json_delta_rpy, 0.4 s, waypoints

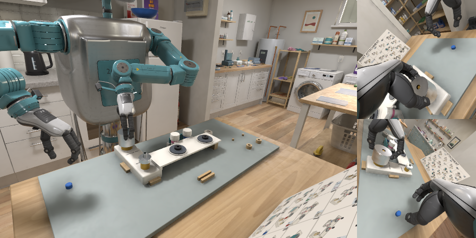R 368 -331 122, 1 1 -100, 83 56 1, 44, tips 15 18 124, 24 77 126, 6 77 126. L 339 -116 113, 1 -1 -100, -94 34 -2, 53, tips 16 -9 124, 24 -76 126, 7 -77 125. Base. Camera 898 -439 436, -63 67 -39, 71 70 5

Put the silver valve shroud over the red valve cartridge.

{"right": {"position": {"x": 0.1, "y": -0.1, "z": 0.0}, "thumb": {"thumb_x": 0.2, "thumb_y": 0.1, "thumb_z": 0.0}, "index": {"index_x": 0.6, "index_y": 0.5, "index_z": -0.1}, "middle": {"middle_x": 0.0, "middle_y": -0.1, "middle_z": 0.0}}, "left": {"position": {"x": -0.3, "y": 0.0, "z": -11.0}, "rotation": {"roll": 0.0, "pitch": 0.0, "yaw": -0.1}, "grip": 0.39, "thumb": {"thumb_x": -1.0, "thumb_y": -12.0, "thumb_z": -1.0}, "index": {"index_x": -0.3, "index_y": 6.3, "index_z": -1.5}, "middle": {"middle_x": -0.5, "middle_y": 6.3, "middle_z": -1.5}}, "base": {"forward": 0.0, "left": 0.1, "turn_left": 0.0}}
